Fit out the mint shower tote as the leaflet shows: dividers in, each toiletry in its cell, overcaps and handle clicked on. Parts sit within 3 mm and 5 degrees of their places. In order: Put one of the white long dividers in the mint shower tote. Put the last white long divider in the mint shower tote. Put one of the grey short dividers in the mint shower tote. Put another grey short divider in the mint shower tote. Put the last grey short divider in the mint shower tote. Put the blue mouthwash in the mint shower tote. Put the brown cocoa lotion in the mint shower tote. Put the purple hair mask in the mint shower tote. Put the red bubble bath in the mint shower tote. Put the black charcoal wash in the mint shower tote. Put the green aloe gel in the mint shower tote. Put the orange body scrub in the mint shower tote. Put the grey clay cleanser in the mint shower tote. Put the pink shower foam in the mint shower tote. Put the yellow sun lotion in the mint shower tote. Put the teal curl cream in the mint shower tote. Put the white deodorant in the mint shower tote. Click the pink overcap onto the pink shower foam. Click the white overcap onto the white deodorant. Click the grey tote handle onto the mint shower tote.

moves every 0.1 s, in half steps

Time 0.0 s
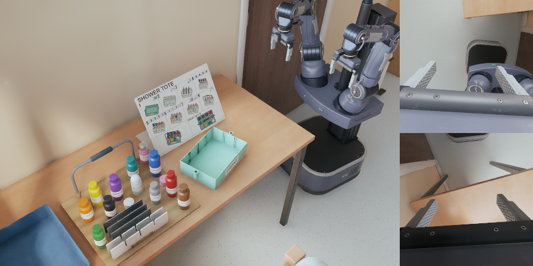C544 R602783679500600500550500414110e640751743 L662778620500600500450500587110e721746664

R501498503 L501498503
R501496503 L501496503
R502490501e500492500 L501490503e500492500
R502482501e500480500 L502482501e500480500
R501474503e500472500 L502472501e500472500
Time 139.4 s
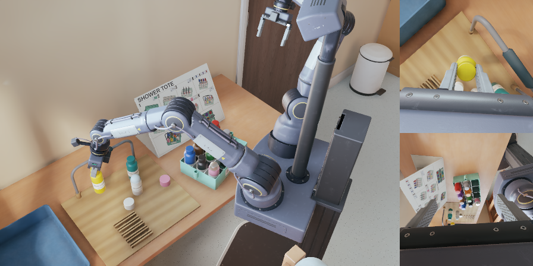C544 R580737634476592470578500437110e629685582 L405801506471596502504499600032e492711489

L598444547500486500500
L608462551500486500500
L610472549498486499500
L612474550498486499500
L613476546500486500500
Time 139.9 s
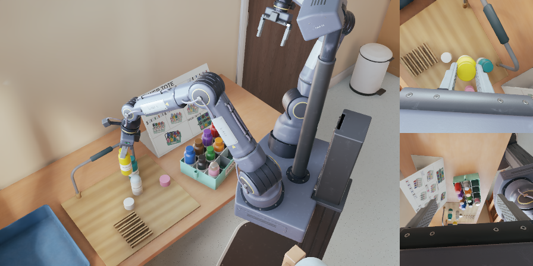C544 R580737635476592470578500437110e629685582 L433790520470595497491500600032e514694497

L615476542501486498500
L619476542501486498500
L616478537500486500500
L618482533500486500500
L621482530500486500500
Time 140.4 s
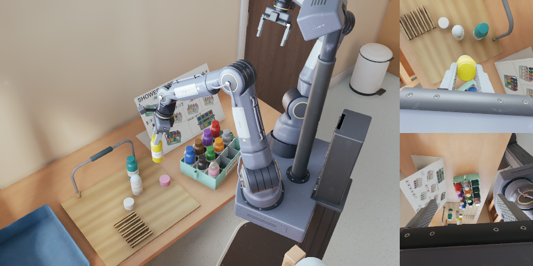C544 R580737635476592470578500437110e629685582 L464784532471595494478499598032e537685500

L620482527500486500500
L622482526500488500500
L623484522501488498500
L621486521501488498500
L624488520500488500500
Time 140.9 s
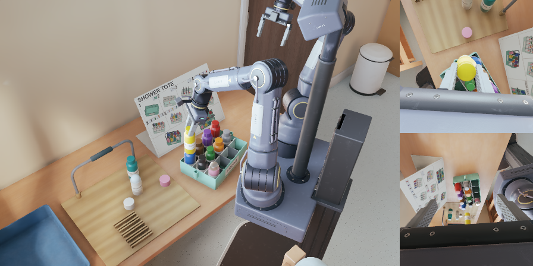C544 R580737635476592470578500437110e629685582 L497780539472596491467499594032e559682497

L622490520498488499500
L616496520499488497500e570510492
L608506517501488498500e565512496
L578516511500492500500e544512502
L549522506500496500500e516506508
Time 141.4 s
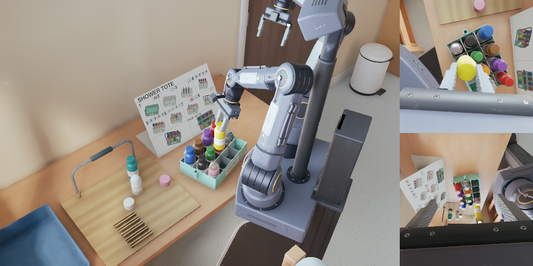C544 R580737635476592470578500437110e629685582 L526781544473595488457499591032e576684494

L520516503e502502507
Le499500504
hold
L501498498
L501504498
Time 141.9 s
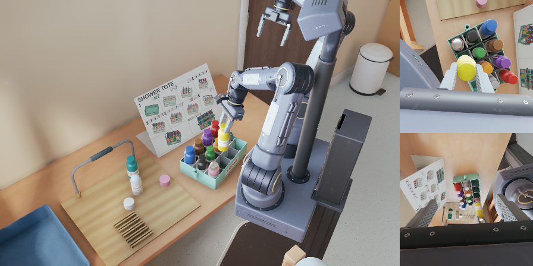C544 R580737635476592470578500437110e629685582 L528783545473596488457500590032e576684495

L500526500
L500554500
L500578500e492522554
L499594497e489530566
L499598497
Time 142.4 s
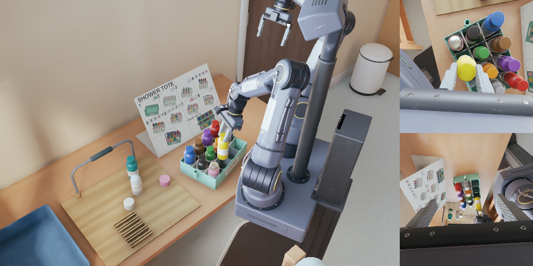C544 R580737635476592470578500437110e629685582 L528800545473595487457500590032e576689507

L501596496
L501584496
L501566498
L501546498
L501534498500500500510
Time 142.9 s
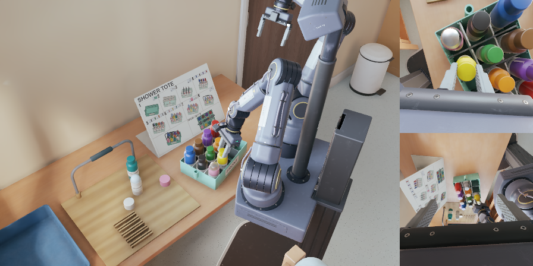C544 R580737635476592470578500437110e629685582 L528821545473596488457500590032e574699522

L501518498
hold
hold
hold
hold
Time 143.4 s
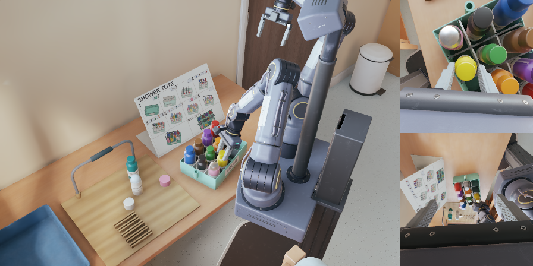C544 R580737635476592470578500437110e629685582 L528823545473595487457500590042e574701524

L501470498
L492440497500502500500
L464426494501512496500
L429432493503522492512
L398458491503530491500
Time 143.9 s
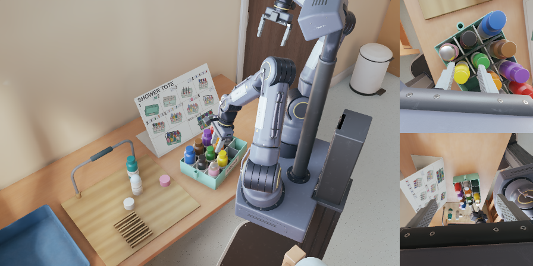C544 R580737635476592470578500437110e629685582 L518808545476597492468500595042e567691514

L376482492503536491500
L372496491501540490500
L375498490501540490500
L371498489501540490500
L375500488501540490500
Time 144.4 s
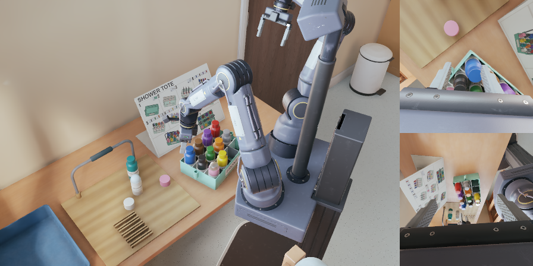C544 R580737635476592470578500437110e629685582 L483807542484599500504500600054e532690506

L375502488499540489500
L374504487499540489500
L375504488497540489500
L376504486497540491500
L378506487497538491500
